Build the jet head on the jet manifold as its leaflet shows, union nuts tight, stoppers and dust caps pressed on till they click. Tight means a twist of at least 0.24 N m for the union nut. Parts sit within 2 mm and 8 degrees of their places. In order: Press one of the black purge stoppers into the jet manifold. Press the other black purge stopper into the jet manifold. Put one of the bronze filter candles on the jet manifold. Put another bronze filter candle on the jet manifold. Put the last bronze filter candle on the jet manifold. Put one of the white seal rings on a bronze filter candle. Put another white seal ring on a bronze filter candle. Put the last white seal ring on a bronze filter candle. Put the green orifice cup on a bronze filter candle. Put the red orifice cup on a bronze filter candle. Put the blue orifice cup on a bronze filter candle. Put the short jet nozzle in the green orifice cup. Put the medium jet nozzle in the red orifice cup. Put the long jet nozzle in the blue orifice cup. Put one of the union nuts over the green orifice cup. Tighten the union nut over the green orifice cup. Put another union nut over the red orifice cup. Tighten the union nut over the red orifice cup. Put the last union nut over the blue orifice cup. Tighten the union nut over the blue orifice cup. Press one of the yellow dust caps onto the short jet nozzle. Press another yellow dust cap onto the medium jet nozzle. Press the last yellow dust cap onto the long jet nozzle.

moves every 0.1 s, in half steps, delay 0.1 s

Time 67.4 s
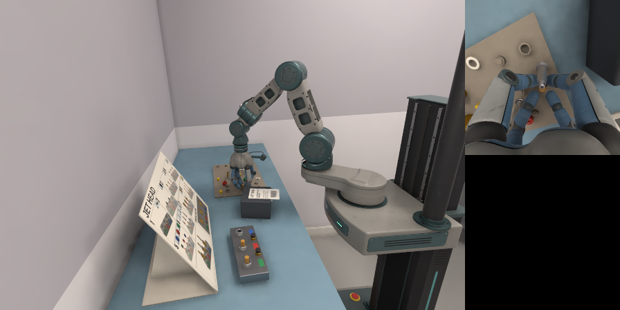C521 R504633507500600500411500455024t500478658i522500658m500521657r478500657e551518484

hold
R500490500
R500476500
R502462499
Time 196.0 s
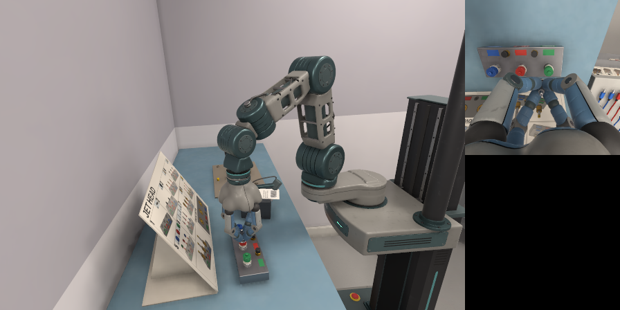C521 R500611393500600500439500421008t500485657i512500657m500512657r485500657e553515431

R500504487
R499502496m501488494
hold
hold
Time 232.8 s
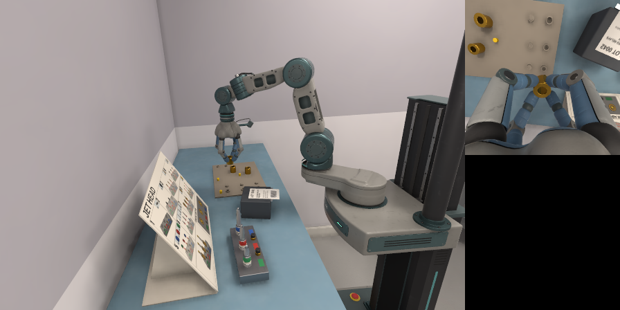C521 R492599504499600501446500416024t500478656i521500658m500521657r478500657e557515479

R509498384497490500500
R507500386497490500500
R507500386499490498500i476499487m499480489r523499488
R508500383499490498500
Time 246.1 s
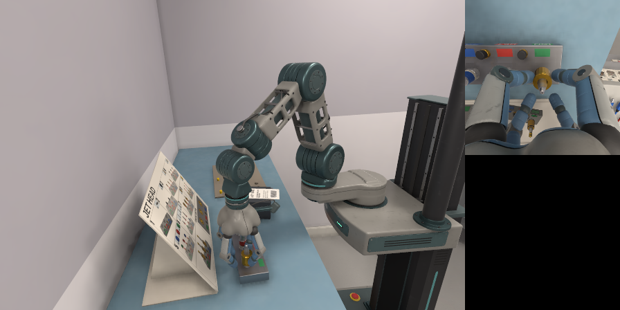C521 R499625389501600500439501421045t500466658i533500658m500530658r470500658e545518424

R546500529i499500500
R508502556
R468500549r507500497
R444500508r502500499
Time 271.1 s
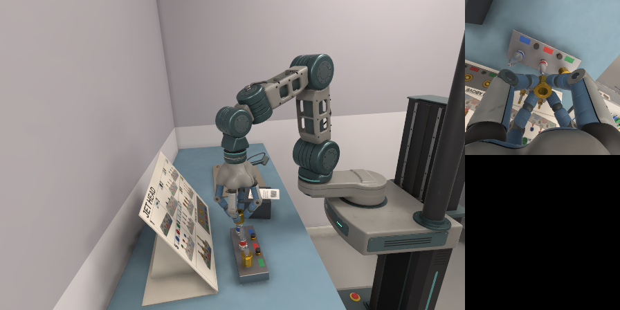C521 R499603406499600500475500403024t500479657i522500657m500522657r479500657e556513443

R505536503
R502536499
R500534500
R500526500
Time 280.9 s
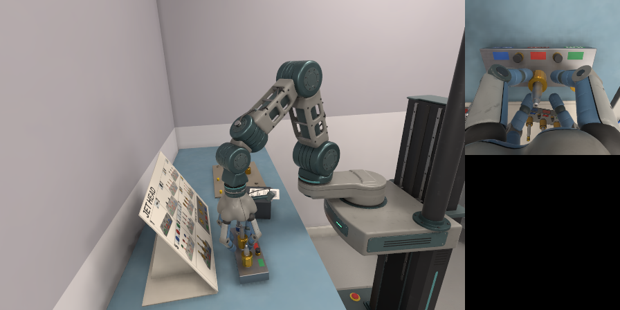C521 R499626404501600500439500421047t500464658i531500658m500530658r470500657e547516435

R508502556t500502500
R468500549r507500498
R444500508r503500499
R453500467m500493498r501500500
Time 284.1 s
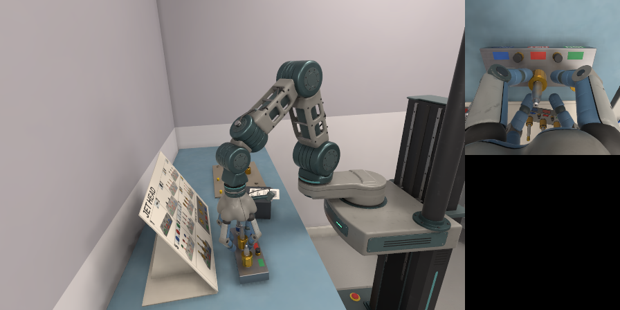C521 R499626404501600500439500421047t500464658i531500658m500530657r469500657e547516435

R508500556t500502500r504500499
R467498547r507500498
R444500508
R448502471m500493498r501500500
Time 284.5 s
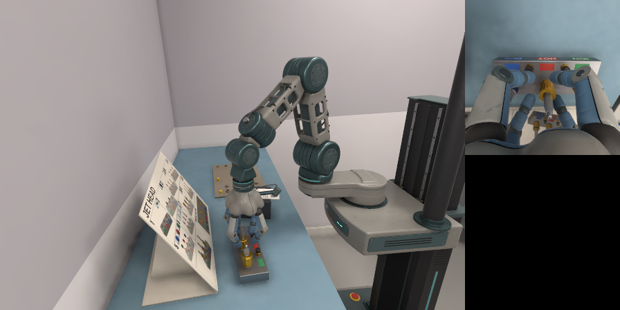C521 R501625410500600499440499420047t500470657i530500657m500536659r469500657e550515440

R464500465m500498499
R484502485i491500498
Ri494500499
Ri494500498
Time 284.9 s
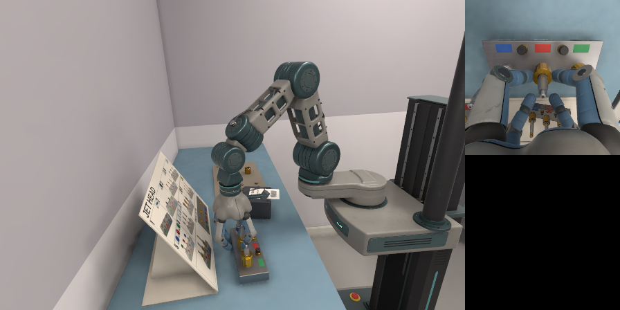C521 R494626406501600500439500420043t500468658i534500658m500530657r470500657e544517436

Ri493500498
R512498490t500502499i493500498
R538498470i493500498
R557500477t500503499i494500498
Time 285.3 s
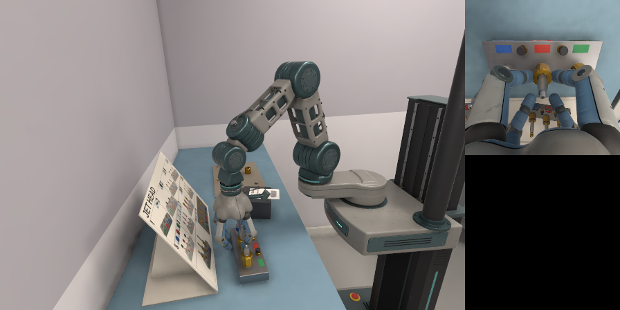C521 R495625406500600500439500421044t500467658i531500658m500530657r470500657e545517435

R559500507t500507498i499500500
R526500543i503500501e523492539
R487500559t500501500i504500501r507500498
R452500528t500499501
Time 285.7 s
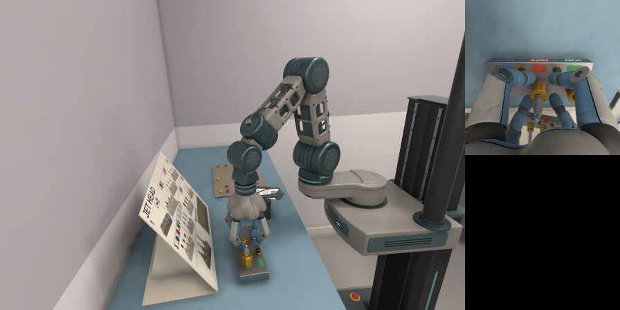C521 R504626407500600500440500420040t500471657i527500657m500530657r465500659e551515439

R444502487t500498501
R471500454m500496499r501500500
R513500444i493500498r499500500
R548500472i495500499
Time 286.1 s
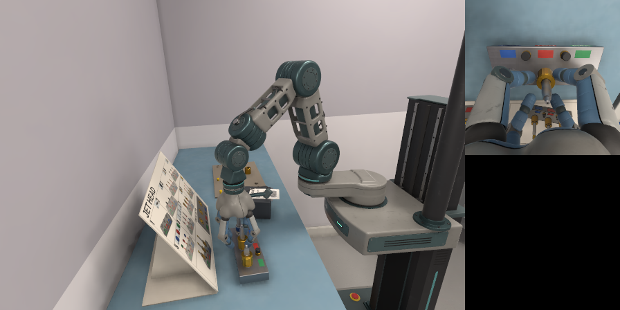C521 R496625406501600500439500420043t500469658i535500658m500531657r470500657e545517437

R556498510t500506498i498500500
R526500546
R487500559r507500498
R452498528r505500499
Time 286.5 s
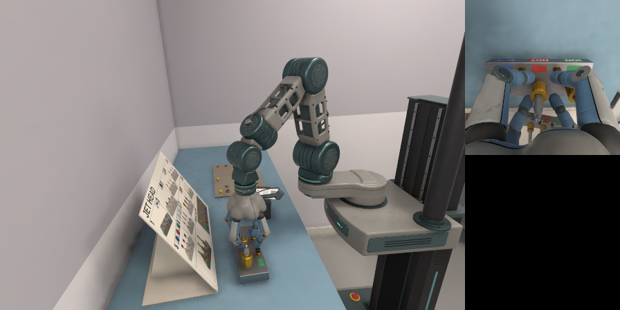C521 R504626407500600500440500420042t500470657i530500657m500531657r465500658e551515439

R444502487r502500500
R472500452
R511500443m500499500
R546500471i495500498
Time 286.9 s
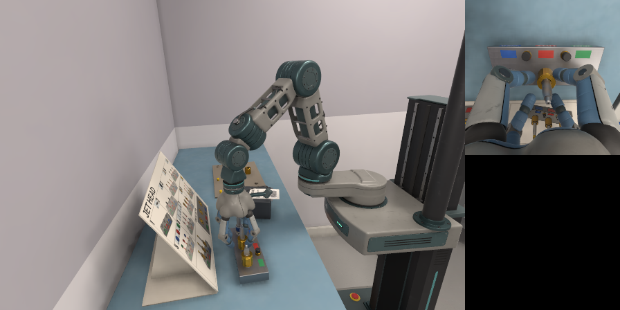C521 R496625406501600500439500420042t500470657i534500659m500531657r470500657e545517437

R557500509i499500499
R526500543
R487500559r507500498
R452498528
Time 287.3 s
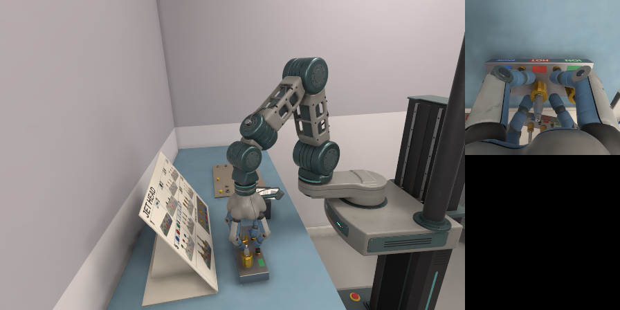C521 R504626407500600500440500420042t500470657i530500657m500531658r465500659e551515439

R444502487m500494498
R471500454i499500500m500496499
R513500444i492500498
R549500471m500499500
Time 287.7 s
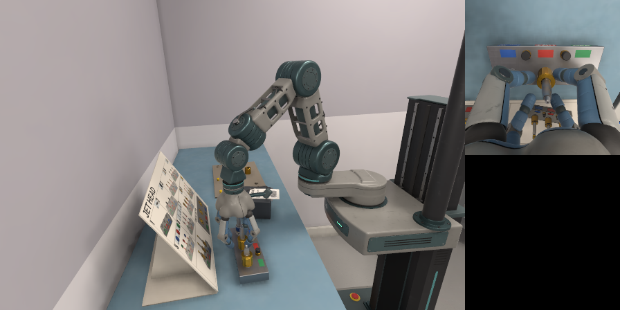C521 R496625406501600500439500420042t500469657i535500658m500531657r470500657e545517437

R557498509i498500500
R528500545m500501500
R487502559
R452498528r505500499
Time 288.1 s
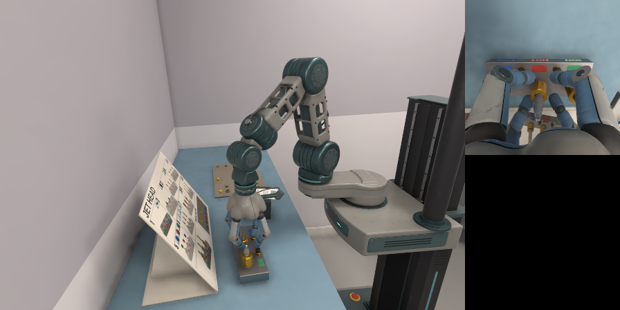C521 R504626407500600500440500420042t500470657i530500657m500531658r466500658e551515439

R444502487m500493498r501500500
R471500454i499500500
R511500443i492500498m500498500
R535500470i495500498
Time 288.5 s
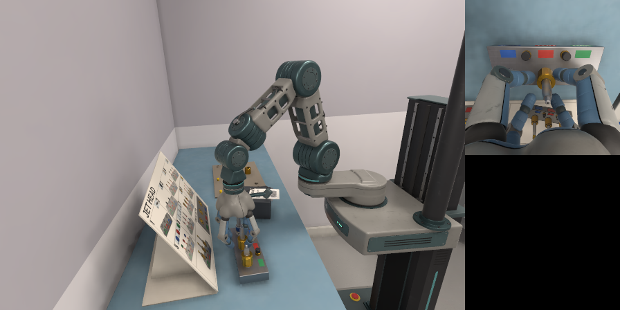C521 R496625406501600500439500420042t500469657i535500659m500531657r470500657e545517437

R524498506i499500499
R502500527498492501500t500506499
R497500524500478500500
R501498507500468500500t500501500
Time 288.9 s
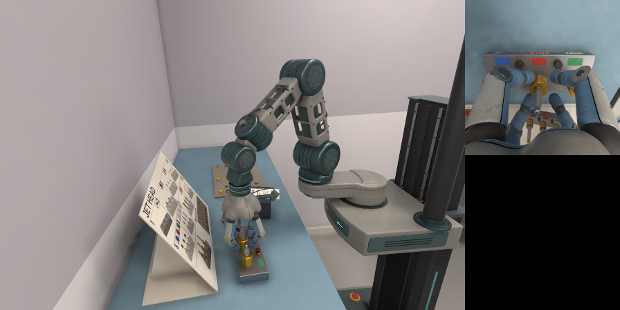C521 R500626406500600500441500419041t500470657i530500657m500530658r470500658e548516437

R502500499500464500500t500499500
R500500500500464500500
R498500501500464500500
R500500500500472500500
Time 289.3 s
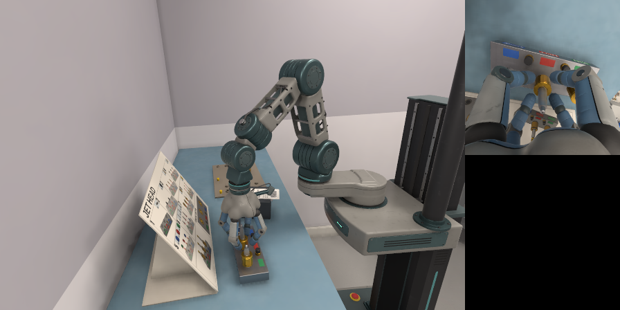C521 R500625407500600500463500407041t500470657i530500657m500530658r470500658e548516439

hold
hold
hold
Rt500505500i496500500m500495500r505500500
hold
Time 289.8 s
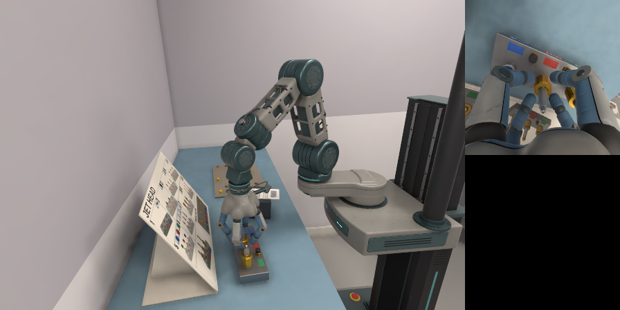C521 R500626407500600500475500403041t500470657i530500657m500530658r470500658e548516439

Ri496500500m500495500r505500500
Rt500505500i496500500m500495500r505500500
Rt500505500i496500500m500495500r505500500
Rt500505500i496500500m500495500r505500500
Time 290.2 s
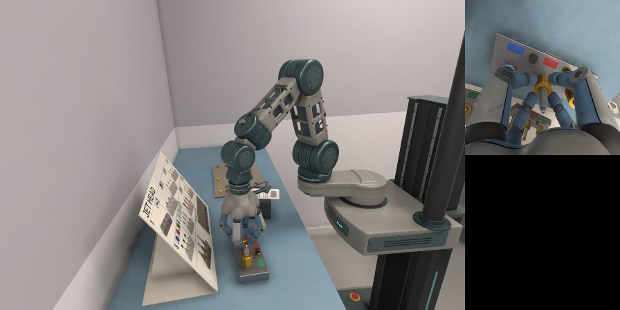C521 R500626407500600500475500403030t500475657i526500657m500525658r475500658e548516439

Rt500499500i495500500m500499500r506500500
Rt500503498i496500498m500494497r505500498
Rt500509495i488500494m500486493r513500493
Rt500515493i480500489m500478488r520500488
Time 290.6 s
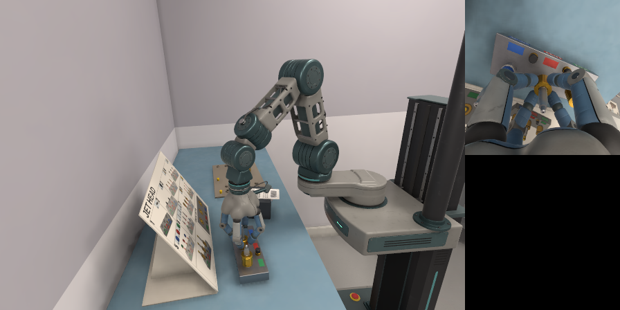C521 R500625407500600500475499403027t500477657i524500658m500523658r478500658e548516439

Rt500516493i478500489m500476488r522500488
Rt500515493m500477488
Ri479500489
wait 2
R500498500500512500500
R500498500500524500500
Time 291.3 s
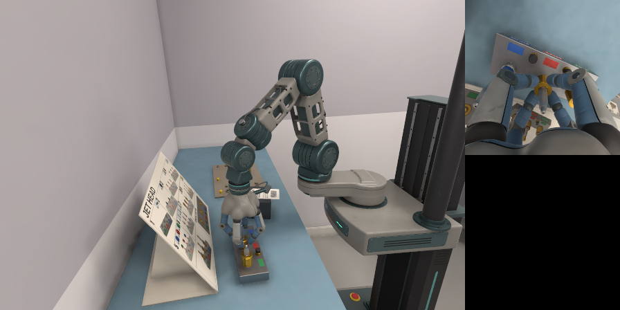C521 R500626407500600500474500403024t500479657i523500657m500522657r479500657e548516439

R500498500500532500500
R500498500500538500500
R500498500500540500500
R500498500500540500500
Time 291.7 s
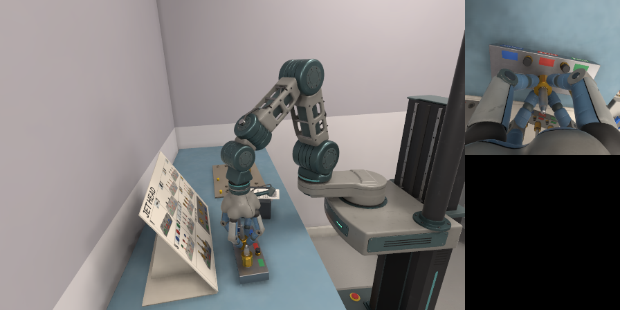C521 R500626407500600500451500413024t500479657i523500657m500522657r479500657e548516438

R500498500500540500500
R499498498500540500500
R499498498500540500500
R499498498500538500500
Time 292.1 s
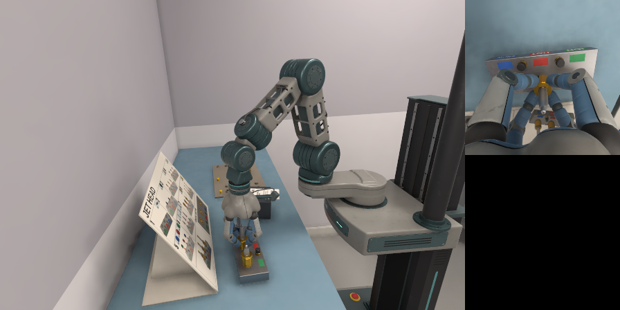C521 R500626407500600500429500430024t500479657i523500657m500522657r479500657e548516437

R499498498500534500500
R499498498500530500500
R499498498500526500500
R499498498500520500500
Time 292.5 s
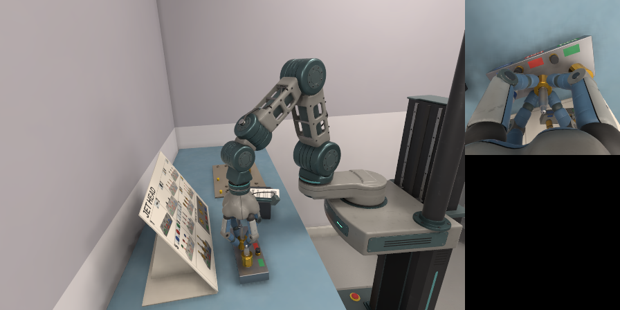C521 R500626407500600500415500447024t500479657i523500657m500522657r479500657e548516437

R499498498500512500500
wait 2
Rt500511495i484500492m500482491r517500491
Rt500504499i494500498m500494498r506500498
Rt500499500i501500500m500501500r499500500
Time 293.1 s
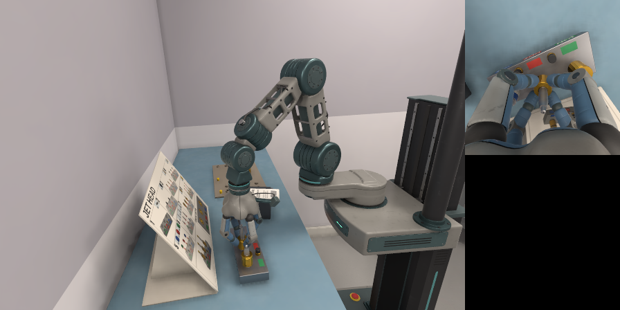C521 R500626407500600500412500452025t500478657i523500657m500522657r479500657e548516436

Rt500497500i503500500m500503500r497500500
Rt500496499i505500499m500505499r495500499
Rt500493500i507500500m500508500r491500500
Rt500493500i505500500m500506500r493500500
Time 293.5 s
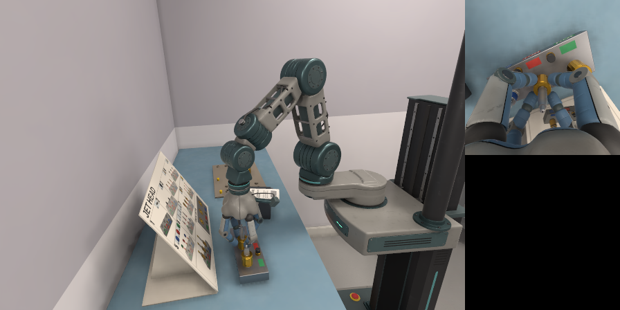C521 R500625407500600500411500453032t500474657i527500657m500525657r475500657e549516436

Rt500496500
hold
Rt500501500
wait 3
R500488500
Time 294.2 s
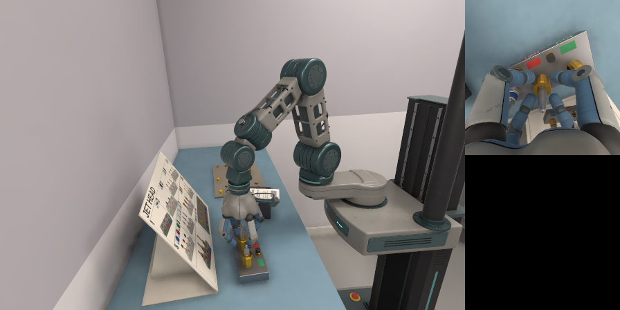C521 R500625407500600500411500454042t500469657i531500657m500530657r469500657e549516436

R500472500
R501452502
R501438502
R500430500
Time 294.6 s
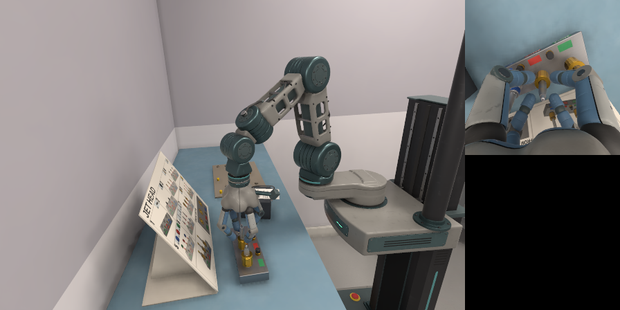C521 R500618407500600500411500454042t500470657i531500657m500530657r469500657e552515438

R501430504
R502440524500496500500e526496533
R505452551500492500500
R507466581500488500500
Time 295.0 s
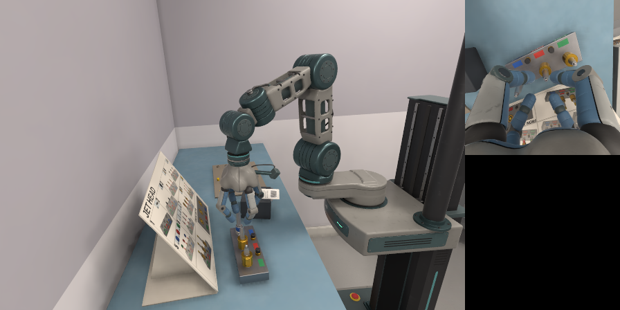C521 R501604410499600500412499452042t500470657i531500657m500530657r469500657e558513443

R508476601502484499500
R510486613502482499500
R510490616502480499500
R511496614500480500500
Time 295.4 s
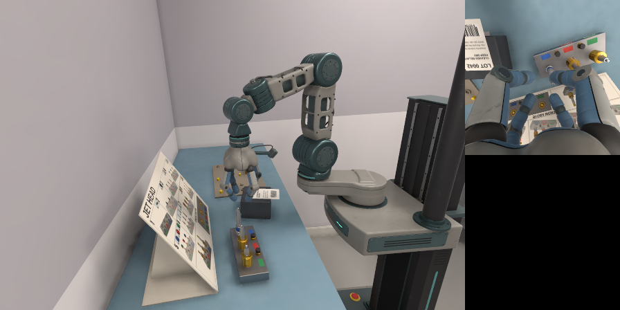C521 R502600432500600500419499442042t500470657i531500657m500530657r469500657e566513455

R510498613500482500500
R510500616502482499500
R510500616503482500500
R511500614503482500500
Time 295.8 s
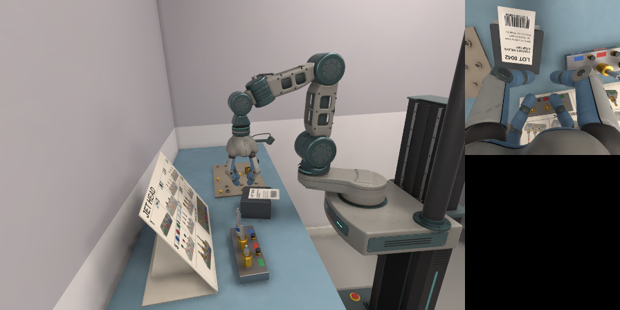C521 R504599456500600499428499431042t500470657i531500657m500530657r469500657e572513464

R511500614500482500500
R508500614500482500500
R508500614503482500500
R511500614503482500500
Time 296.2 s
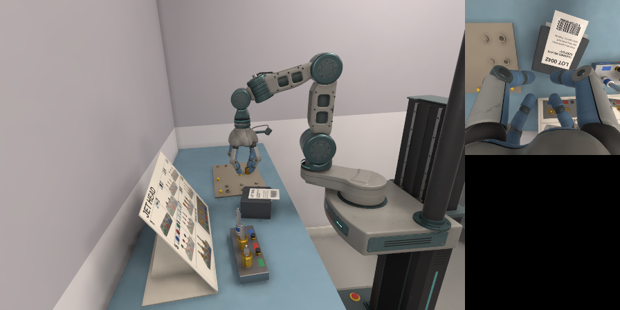C521 R506599481500600499438499422042t500470657i531500657m500530657r469500657e575513471

R511500614500482500500
R510500616500480500500
R508500614503480500500
R508502614503482500500
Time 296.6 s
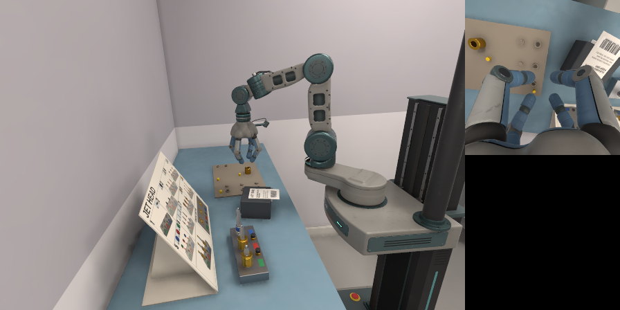C521 R508599505500600499450499413042t500470657i531500657m500530657r469500657e573513479

R511504614501482502500
R511510614501482502500
R510516613501482502500
R507528607503482500500
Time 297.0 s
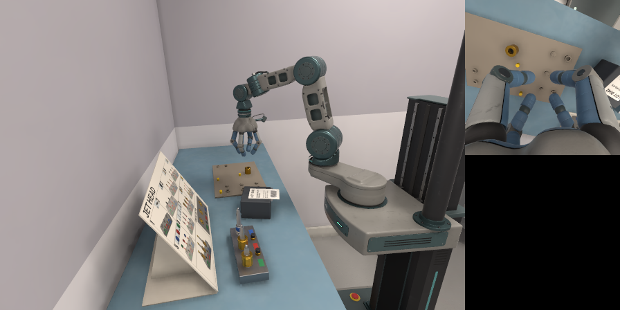C521 R510601530500600499462499407042t500470657i531500657m500530657r469500657e569515490

R507538600503484500500
R505548577501488502500
R505554551501492502500
R500548524
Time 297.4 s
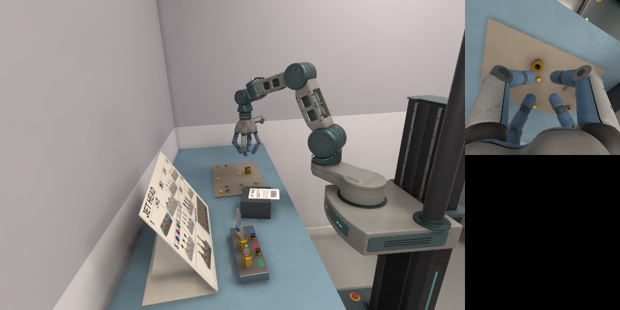C521 R512610549500600499472499404042t500470657i531500657m500530657r469500657e563520503

R499534508
R498516501
R500504500
hold
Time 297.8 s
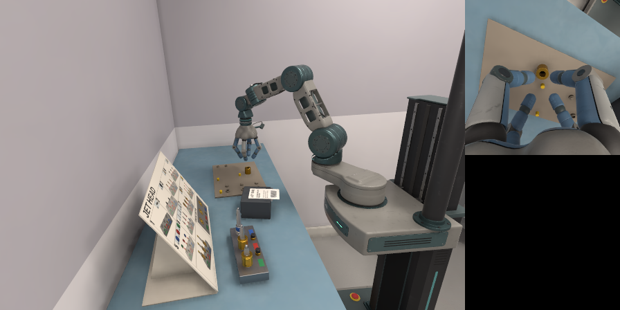C521 R512616551500600499473499404042t500470657i531500657m500530657r469500657e561522507

hold
hold
R499520498
R499540498
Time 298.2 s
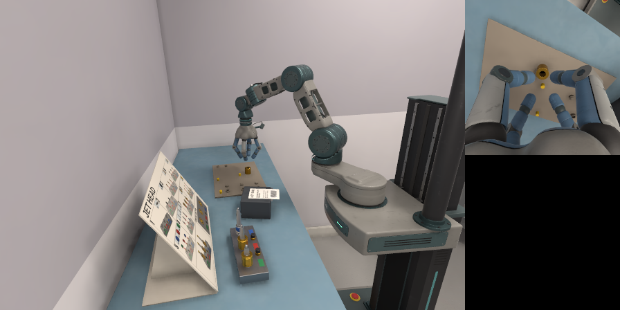C521 R512616551499600500473500404042t500470657i531500657m500530657r469500657e561522506

R499556498
R500558500
R500550500
R500536500
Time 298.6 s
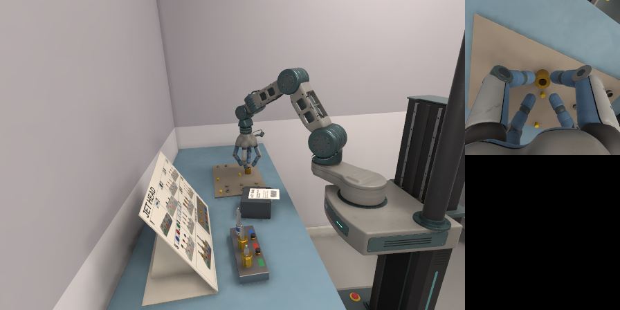C521 R512627551500600499473499404042t500470657i531500657m500530657r469500657e558525509

R500526500
R502518499
R502510499
R500502500
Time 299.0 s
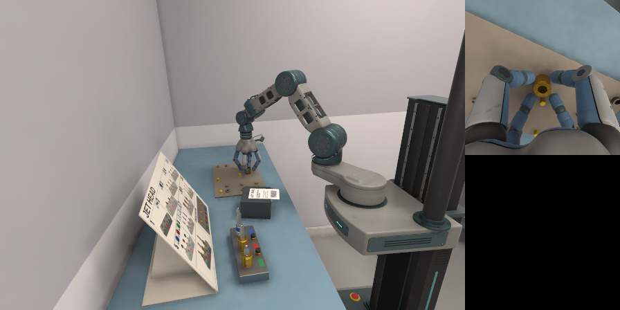C521 R512633551500600500473500404042t500470657i531500657m500530657r469500657e556527511

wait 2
Rt500504500i496500500m500495500r505500500
hold
Rt500504500m500495500r505500500
Rt500504500i496500500m500495500r505500500
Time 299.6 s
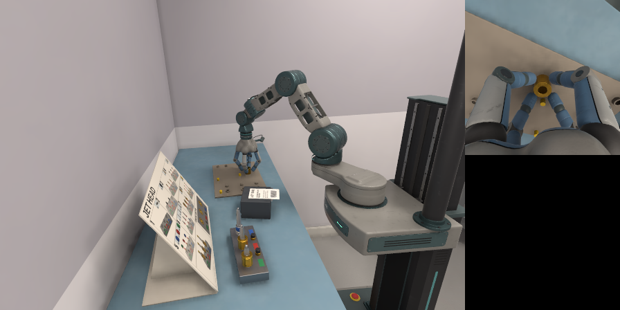C521 R512633551500600500473500404035t500473657i528500657m500527657r473500657e556527511

Rt500504500i496500500m500495500r505500500
Rt500504500i496500500m500495500r505500500
Rt500502500i496500500m500495500r505500500
Rt500499500i501500500m500500499r505500500
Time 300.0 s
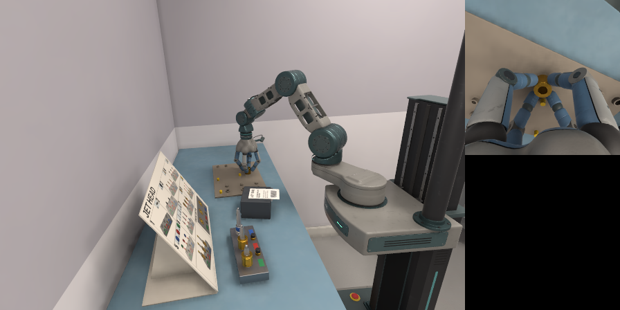C521 R512633551500600500473500404027t500476658i525500657m500522658r478500658e556527511

Rt500505498i493500497m500491496r508500497
Rt500511495i484500493m500483492r516500492
Ri483500492m500483492
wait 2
R500482500r514500492
R500460497i485500493
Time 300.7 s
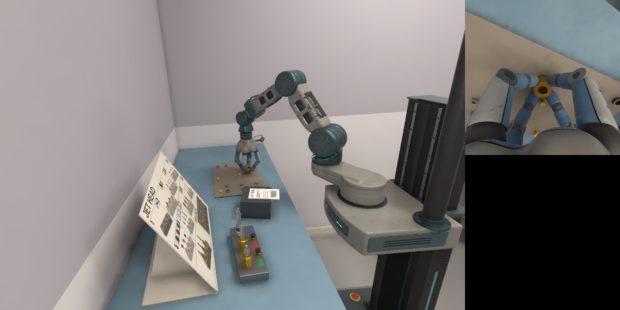C521 R512633551500600500473500404025t500477657i524500657m500521657r480500658e556527511

R499434493
R498416486t500510495i484500492m500483492r515500492
R495404473t500512495i481500491m501481491r517500491
R495402457t500513494i479500490m501479489r520500490
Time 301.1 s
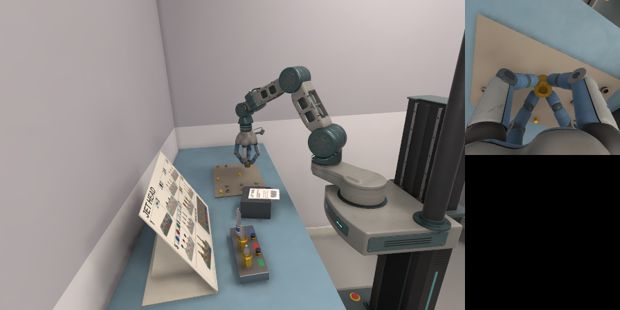C521 R512620549499600500473500404024t500478657i524500657m500521657r480500657e560523506

R492412438t500514494i478500489m501478488r521500489e531474453
R489424423m501478488e529478451
R487442408m501478488
R487456398499498498500
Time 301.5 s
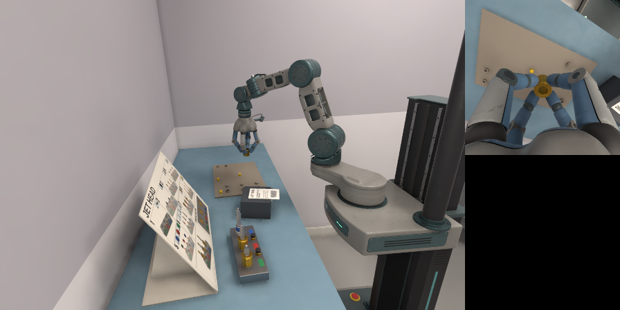C521 R510602538499600500473500404024t500478657i523500657m500521657r480500657e567517496

R484472392
R484484390
R484494390
R484498390
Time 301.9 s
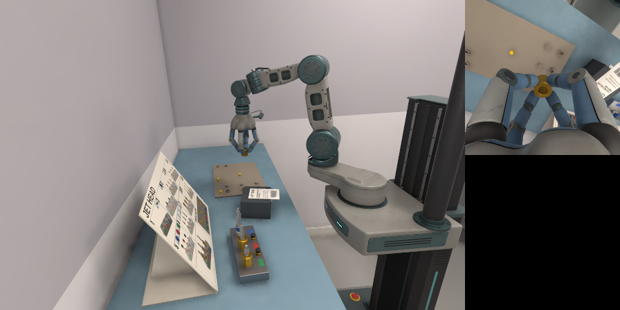C521 R507595515499600501474500404024t500478657i523500657m500521657r480500657e571514485

R486498388
R486498388
R484500390
R484500390
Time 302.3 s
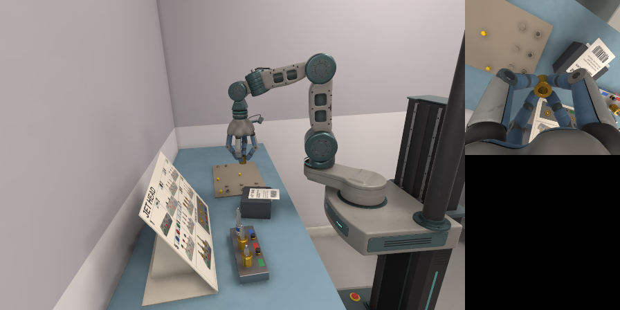C521 R504595492500600500474500404024t500478657i523500657m500521657r480500657e573513477

R484500390
R486500391
R486498391498498501500
R484498390
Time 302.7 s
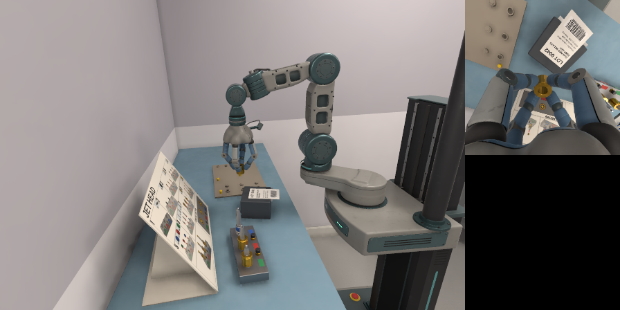C521 R501595468500600500474500404024t500478657i523500657m500521657r480500657e572513470

R484500390
R484502392m501478489
R485504394m501478489
R487506398m501478489
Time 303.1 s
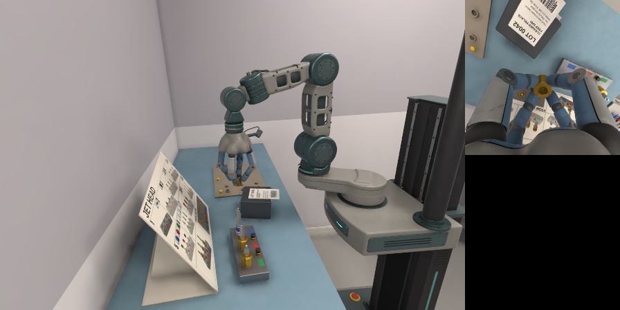C521 R498595445499600500474500403024t500478657i523500657m500521657r480500657e567513463

R489506420m501478488
R493506446m501478488
R495508460m501478488
R496512464m501478488
